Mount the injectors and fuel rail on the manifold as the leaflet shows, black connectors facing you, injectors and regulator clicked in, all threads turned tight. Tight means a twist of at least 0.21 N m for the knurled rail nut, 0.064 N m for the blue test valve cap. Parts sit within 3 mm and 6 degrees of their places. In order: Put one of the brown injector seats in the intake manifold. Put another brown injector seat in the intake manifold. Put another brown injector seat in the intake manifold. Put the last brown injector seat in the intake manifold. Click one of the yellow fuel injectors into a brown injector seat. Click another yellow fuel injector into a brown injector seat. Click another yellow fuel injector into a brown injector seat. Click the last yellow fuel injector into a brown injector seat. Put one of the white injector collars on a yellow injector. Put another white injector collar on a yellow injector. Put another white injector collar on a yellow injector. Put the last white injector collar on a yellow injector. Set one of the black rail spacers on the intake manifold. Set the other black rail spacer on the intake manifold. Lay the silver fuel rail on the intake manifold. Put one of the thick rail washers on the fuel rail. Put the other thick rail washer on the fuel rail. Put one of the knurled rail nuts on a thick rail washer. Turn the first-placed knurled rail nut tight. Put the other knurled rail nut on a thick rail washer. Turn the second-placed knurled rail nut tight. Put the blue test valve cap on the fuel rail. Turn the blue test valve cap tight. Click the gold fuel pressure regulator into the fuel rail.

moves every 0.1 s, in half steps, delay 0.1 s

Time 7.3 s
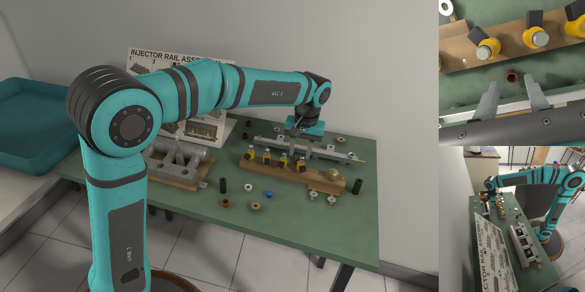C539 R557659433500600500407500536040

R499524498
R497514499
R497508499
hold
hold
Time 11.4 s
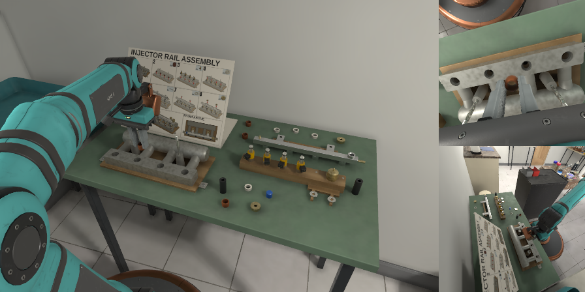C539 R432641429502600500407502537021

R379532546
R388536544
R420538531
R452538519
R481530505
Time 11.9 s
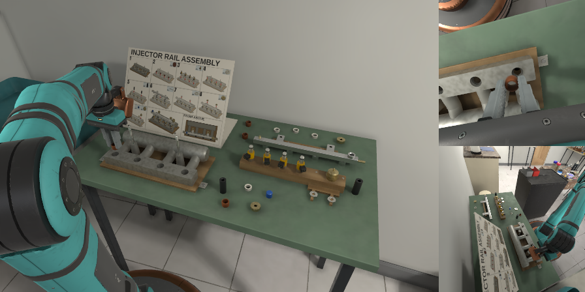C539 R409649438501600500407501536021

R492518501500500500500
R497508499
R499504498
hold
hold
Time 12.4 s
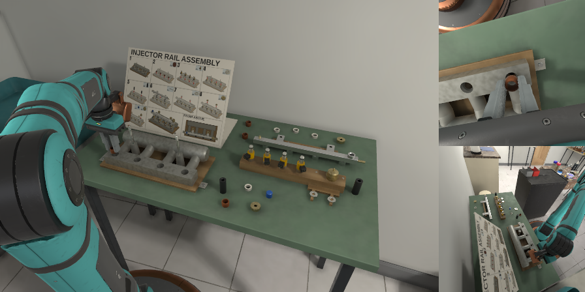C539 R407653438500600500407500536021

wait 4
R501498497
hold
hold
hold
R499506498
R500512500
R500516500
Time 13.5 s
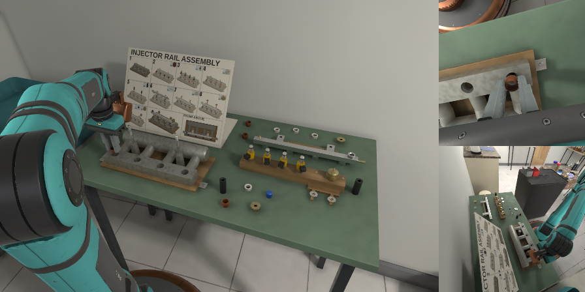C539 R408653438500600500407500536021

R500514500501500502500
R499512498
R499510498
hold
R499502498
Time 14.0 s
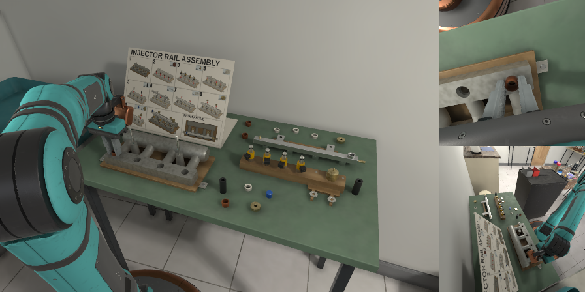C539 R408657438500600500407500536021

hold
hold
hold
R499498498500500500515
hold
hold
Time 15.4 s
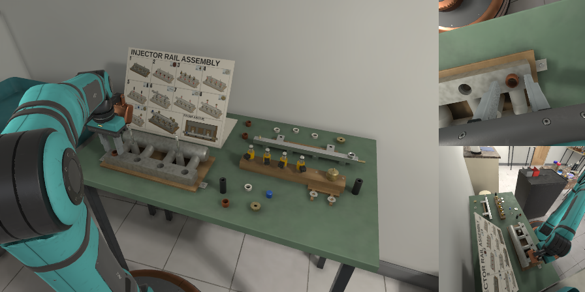C539 R408653438500600500407500536040

R572450459
R597468445
R608484441
R613494439
R615498436
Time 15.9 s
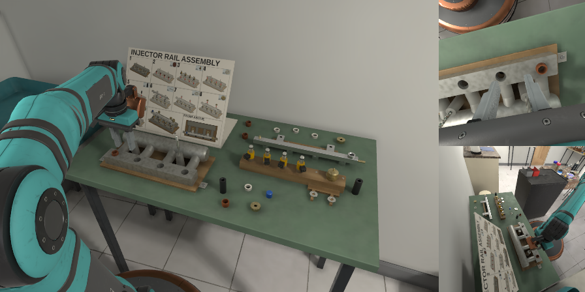C539 R423644430499600500407499536040

R615498436
R615500436
R615500438
R615500438
R615506438
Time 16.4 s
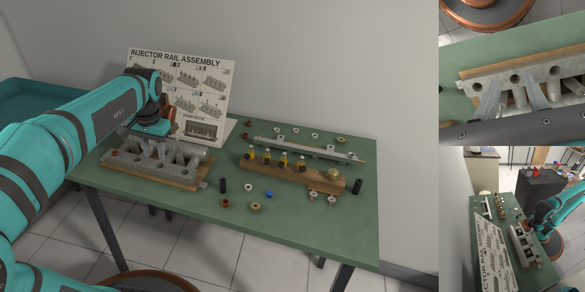C539 R448644417498600500407499536040

R615512438
R613520439
R613524439
R612530439
R612532439
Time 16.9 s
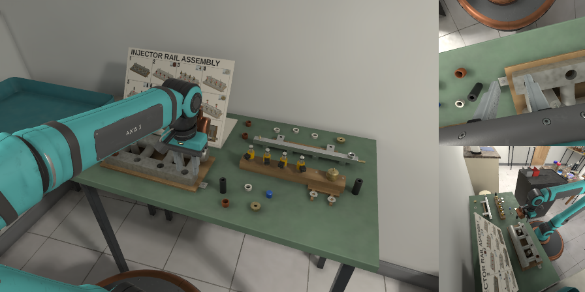C539 R473647404498600500407498536040

R604534442
R594534448
R567534463
R541532478
R517524489
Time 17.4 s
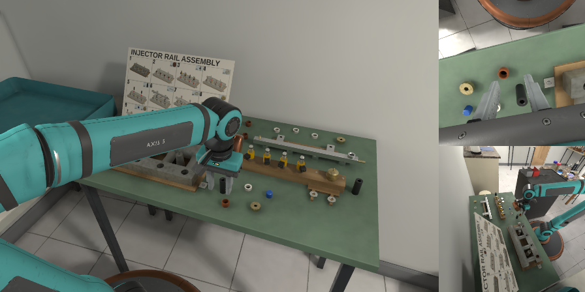C539 R495654392499600500407499537040

R506516493
hold
R499502498
hold
hold
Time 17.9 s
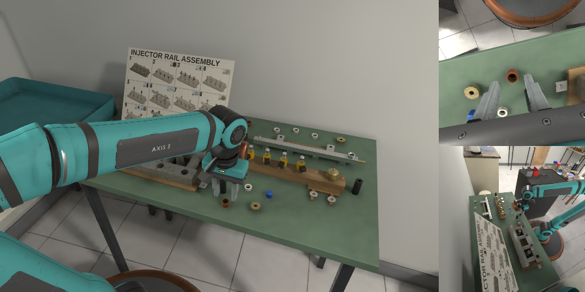C539 R497658391500600500407500536040

hold
hold
R498500501
hold
hold
R497498499
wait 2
R499510498
R499522498
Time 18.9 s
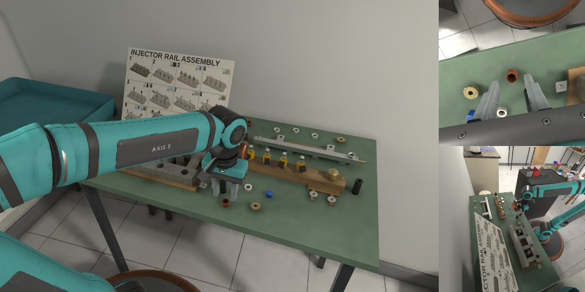C539 R497658391500600500407500536040

R499530498
R497530499502500499500
R497522499
R497514499
hold
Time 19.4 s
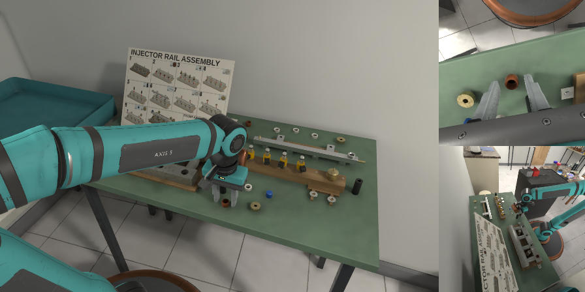C539 R497664391500600500407500536040

R499502498
hold
R499500498500500500460
hold
hold
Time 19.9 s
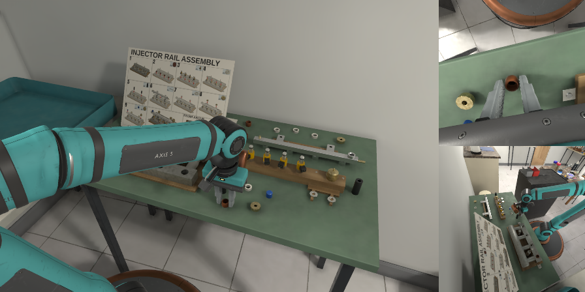C539 R497665391500600500407500536021

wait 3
R498486501
R498470501
R493454503
R481446507
R459446520
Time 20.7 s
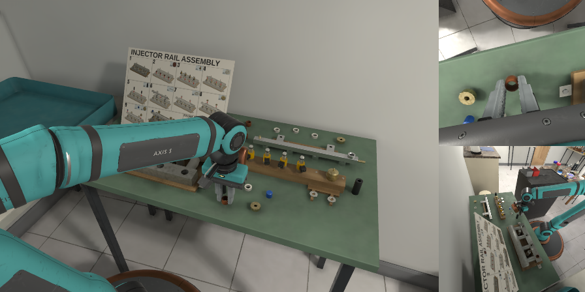C539 R497661391500600500407500536021

R435450536
R410454550
R396456558
R388458561
R387460561501500502500
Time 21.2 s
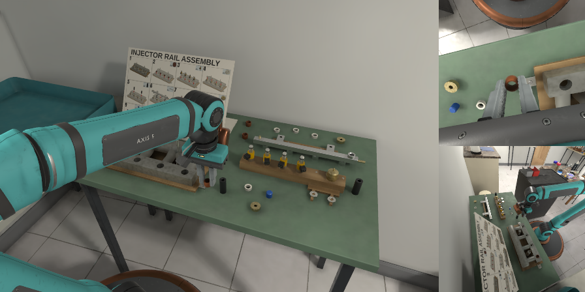C539 R483651399501600500407501536021

R385466564
R385476564
R383488565
R382498565
R382506565
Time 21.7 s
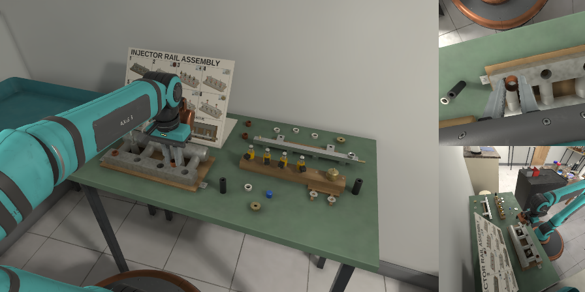C539 R458644413501600500407501536021

R382514565
R387520563
R396524558
R422528543
R452528525
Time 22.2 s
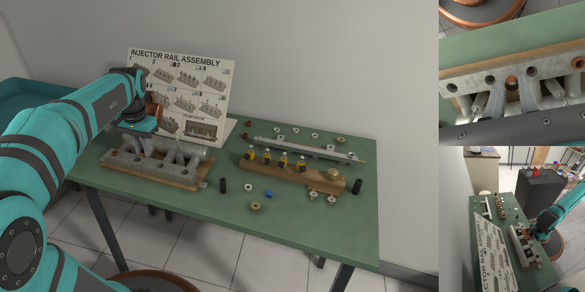C539 R433647427501600500407501536021

R478524511
R491516504
hold
R499504498
hold
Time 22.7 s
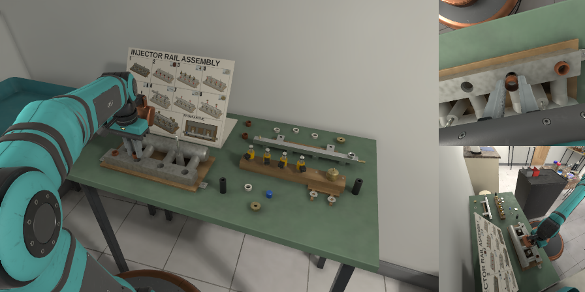C539 R427652431500600500407500536021

R499500498
hold
hold
R499506498
R500512500
R500516500
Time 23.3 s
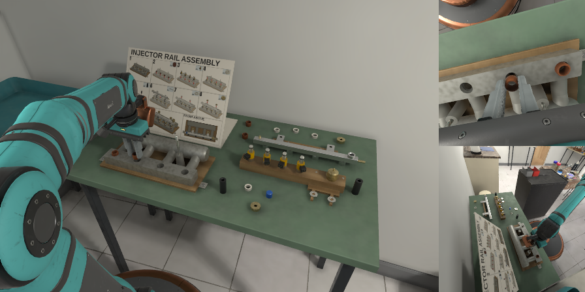C539 R427653431500600500407500536021

R499514498
R499512498
R499510498
hold
R499504498
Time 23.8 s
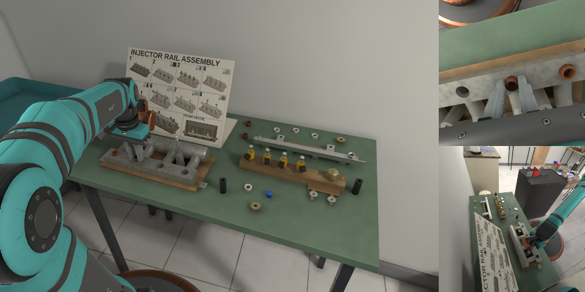C539 R427657431500600500407500536021

hold
hold
hold
R499498498500500500515
hold
hold
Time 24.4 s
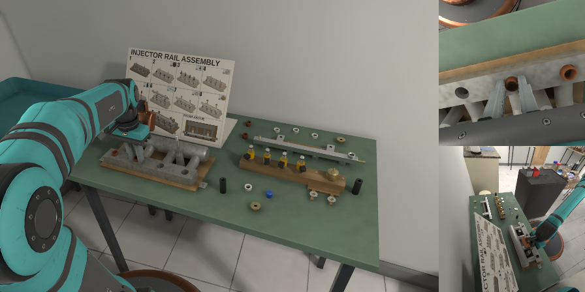C539 R427657431500600500407500536031

hold
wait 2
R497486499
R500472500500500500503
R508454503500504500500
R522442507500508500500
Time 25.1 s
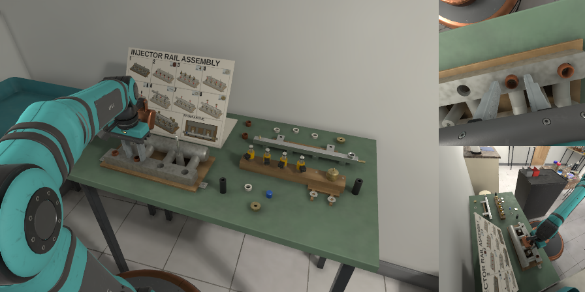C539 R427654431500600500407500536039

R546432514499518498500
R569426521499526498500
R587422529500534500500
R594420531500536500500
R599422533500538500500
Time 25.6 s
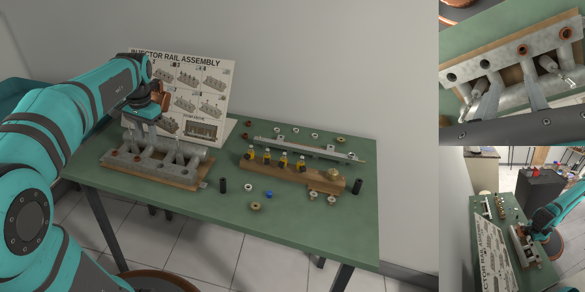C539 R440639435499600500414500552039

R603432534499540498500
R610456536499542498500
R616480536500544497500
R619498539500544497500
R622504539500546497500
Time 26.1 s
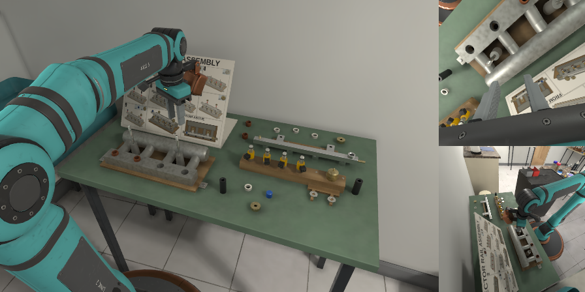C539 R464628443499600500435499576039

R621506541500546497500
R621506540500546497500
R621506539499546497500
R620506538501546498500
R620506540500546500500
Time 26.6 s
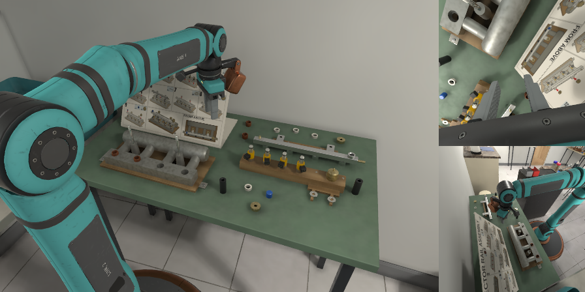C539 R490630452500600500465500594039

R619508540500546500500
R620518540501544498500
R619530539500544498500
R615546536500544498500
R606562536500540500500
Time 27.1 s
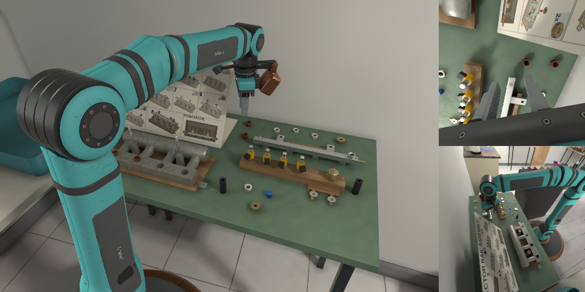C539 R516634461499600500498500600039

R582580529500534502500
R554590524501526508500
R514576516502516518500
R484554511507508527500
R463534507508502533500
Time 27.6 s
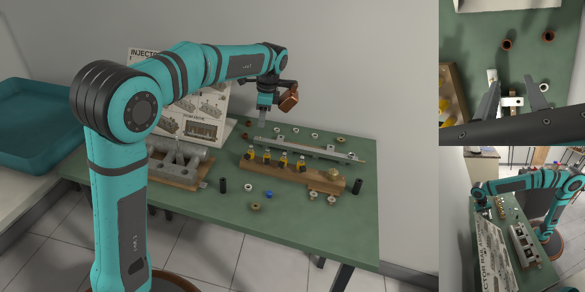C539 R530651467492600501520501598039

R456526507509500537500
R456524507508500537500
R458522506507500535500
R466518505506500527500
R476512503504500520500
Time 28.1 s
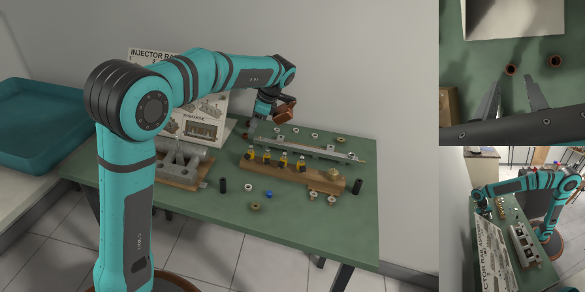C539 R521657469466594507520500598039

R486506501502500512500
R492502500502500508500
hold
R498498498
hold
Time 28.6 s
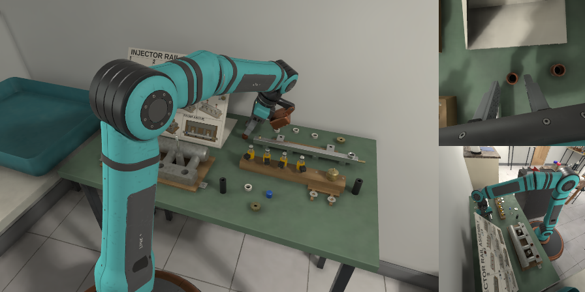C539 R518659470459591508520500598039

hold
R494506499
R490516500500500502500
R486524501
R488524500
R490518502
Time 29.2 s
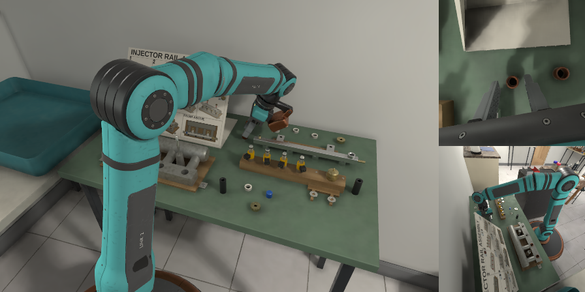C539 R516662470458590508520500598039

R494510501
R496506499
hold
hold
hold
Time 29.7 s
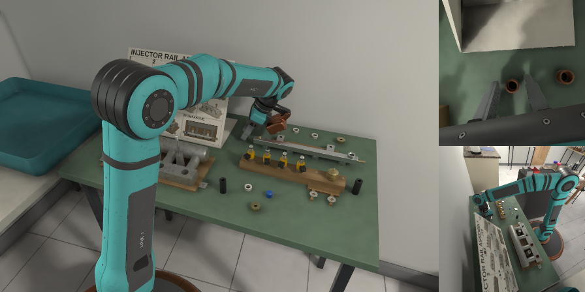C539 R515664470458590508520500598039

R500498498500498500461
hold
hold
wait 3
R504488497499500496500
R509480496498500492500
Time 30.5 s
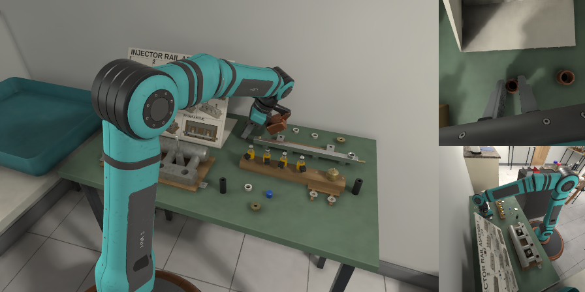C539 R515664470458590508519500598020

R525476493499500482500
R541478490497500474500
R553480488493500467500
R559482487493500463500
R559482487492500461500
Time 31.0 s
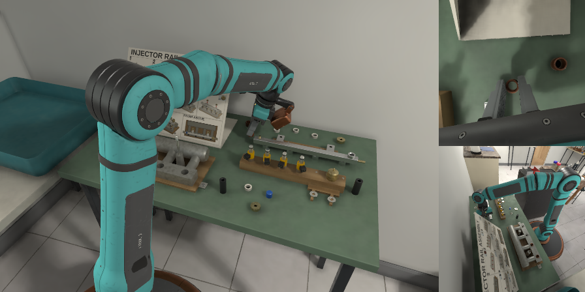C539 R522661469471595506519500598020

R556478485492502461500
R539460480493504467500
R515436473495508473500
R483410465496512482500
R456400458498516492500
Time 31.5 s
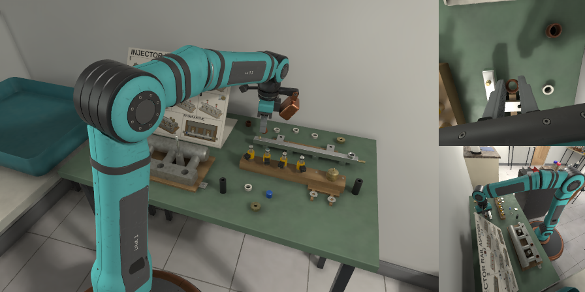C539 R532654466496600501521500598020

R428418449500522498500
R409448439500526500500
R397474429500530500500
R391490426500532500500
R389496424499534503500
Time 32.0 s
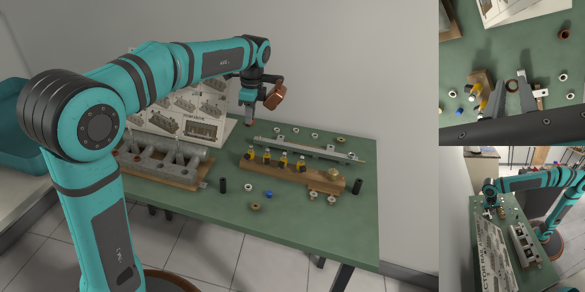C539 R516639454501600500538499593020

R388498424499534503500
R387498424499534503500
R387498425500532500500
R386498425500532500500
R388498424498532501500
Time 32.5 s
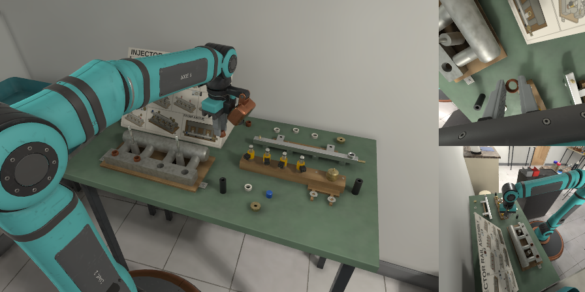C539 R492639438501600500560500580020

R388502424500534503500
R387506427500534503500
R383510439499532501500
R380514458499532502500
R381516492503528502500
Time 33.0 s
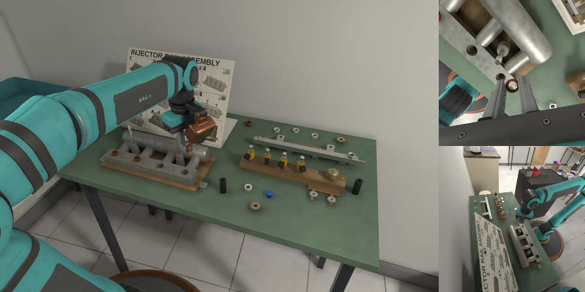C539 R467640422501600500578499562020

R388518518508526506500
R420520524517516511500
R456524515525508517500
R485526506532502520500
R497524501534502521500
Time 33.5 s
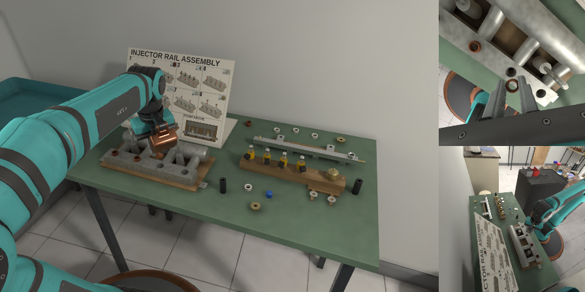C539 R447645423496600508588499548020

R499524502535500519500
R500522500534500517500
R498518499527500513500
R498512499520500509500
R500508500511500506500
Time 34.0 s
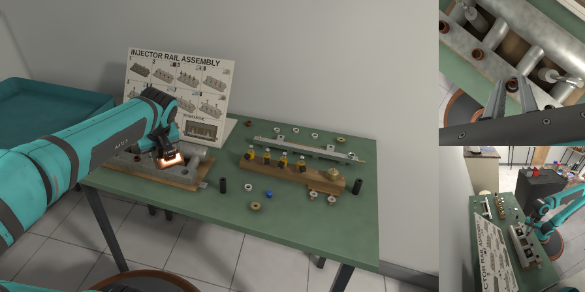C539 R447650424482593532588500548020

R500504500507500504500
R500502500
hold
hold
hold
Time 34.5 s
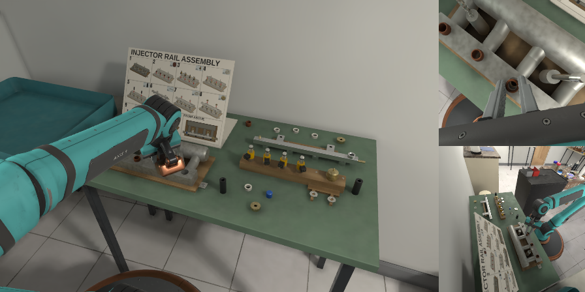C539 R447651424480591537588500548020

R498506499
R499512502
R499514502
R499512502
R500512500
R498512499
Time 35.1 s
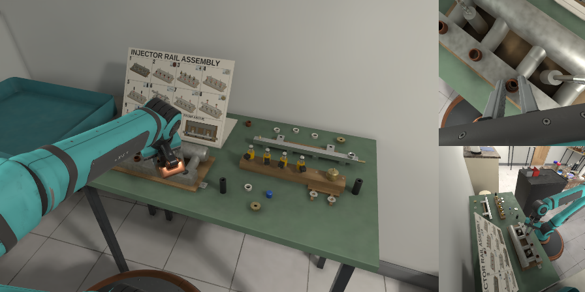C539 R447654424480591537588500548020

R498510499
R498508499
hold
hold
hold
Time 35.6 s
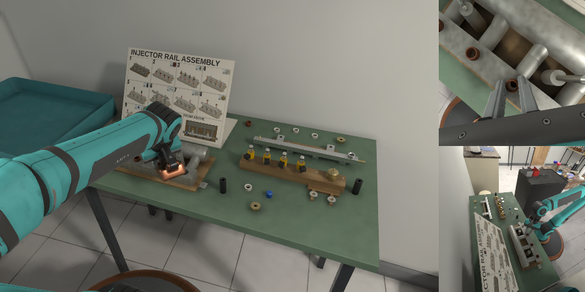C539 R447656424480591537588500548020

R500500500500500500516
hold
hold
R498498499
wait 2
R500488500498500499500
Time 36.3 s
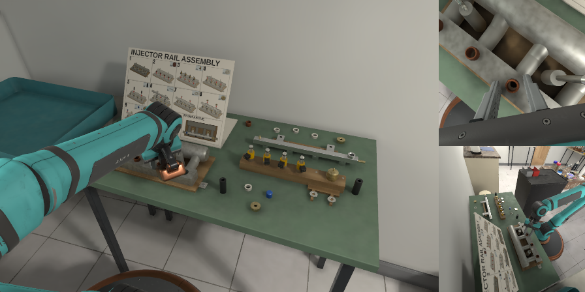C539 R447656424480591537588500548036

R500478500495500497500
R500476500488500493500
R498480499479500488500
R498482499472500485500
R498484499468500483500
